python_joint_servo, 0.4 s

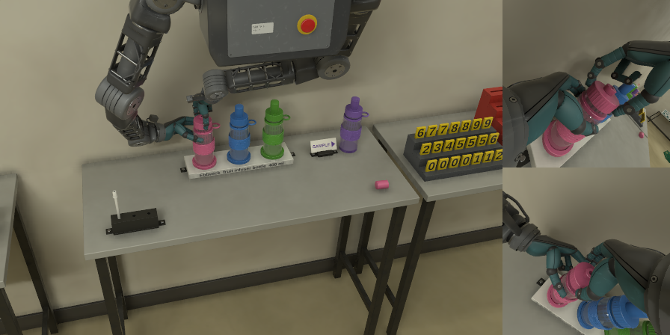R joints 24 4 -88 85 -13 -76 84, 320 131 198, 1 0 -100, 99 13 1, 54, tips 15 15 125, 24 84 125, 7 84 125, -10 41 58. L joints 4 27 -38 52 -43 60 123, 325 133 146, -37 -88 -31, -92 39 0, 60, tips 15 -9 125, 24 -84 125, 7 -84 125, -10 -42 57. Torso joints 738. Base. Camera -1210 346 1213, 76 -19 -62, -23 -97 1
right.servo_j([0.420, 0.071, -1.541, 1.489, -0.232, -1.335, 1.468])
right.gripper.move(0.054)
right.move_thumb(0.015, 0.015, 0.125)
right.move_index(0.024, 0.084, 0.125)
right.move_middle(0.007, 0.084, 0.125)
right.move_ring(-0.010, 0.041, 0.058)
left.servo_j([0.063, 0.474, -0.668, 0.903, -0.754, 1.056, 2.141])
left.gripper.move(0.060)
left.move_thumb(0.015, -0.009, 0.125)
left.move_index(0.024, -0.084, 0.125)
left.move_middle(0.007, -0.084, 0.125)
left.move_ring(-0.010, -0.042, 0.057)
torso.move(0.738)
base.move(0.000, 0.000, 0.000)

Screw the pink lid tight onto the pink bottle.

right.servo_j([0.360, -0.107, -1.479, 1.297, -0.289, -1.610, 1.815])
right.gripper.move(0.039)
right.move_thumb(0.016, 0.030, 0.123)
right.move_index(0.023, 0.076, 0.125)
right.move_middle(0.006, 0.076, 0.124)
right.move_ring(-0.010, 0.042, 0.057)
left.servo_j([0.062, 0.475, -0.667, 0.904, -0.753, 1.055, 2.141])
left.gripper.move(0.045)
left.move_thumb(0.018, -0.050, 0.114)
left.move_index(0.022, -0.062, 0.122)
left.move_middle(0.005, -0.064, 0.120)
left.move_ring(-0.010, -0.043, 0.057)
